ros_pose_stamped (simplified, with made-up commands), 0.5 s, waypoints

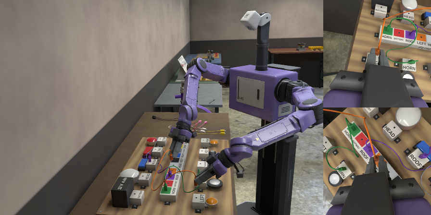R 664 55 127, 57 20 -80, 33 -94 0, 12. L 703 305 129, 56 -49 -67, -65 -76 0, 12. Base. Camera 1337 1158 749, -47 -83 -29, -86 50 -4
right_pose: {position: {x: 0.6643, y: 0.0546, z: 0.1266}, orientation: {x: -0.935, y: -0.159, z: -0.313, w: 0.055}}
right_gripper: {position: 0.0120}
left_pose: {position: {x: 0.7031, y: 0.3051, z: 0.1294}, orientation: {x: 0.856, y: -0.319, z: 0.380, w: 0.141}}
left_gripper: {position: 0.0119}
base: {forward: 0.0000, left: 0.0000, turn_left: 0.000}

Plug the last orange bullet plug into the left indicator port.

right_pose: {position: {x: 0.6633, y: 0.0549, z: 0.1246}, orientation: {x: -0.934, y: -0.161, z: -0.315, w: 0.053}}
right_gripper: {position: 0.0000}
left_pose: {position: {x: 0.7030, y: 0.3054, z: 0.1263}, orientation: {x: 0.859, y: -0.315, z: 0.379, w: 0.136}}
left_gripper: {position: 0.0000}
base: {forward: -0.0001, left: 0.0000, turn_left: 0.001}
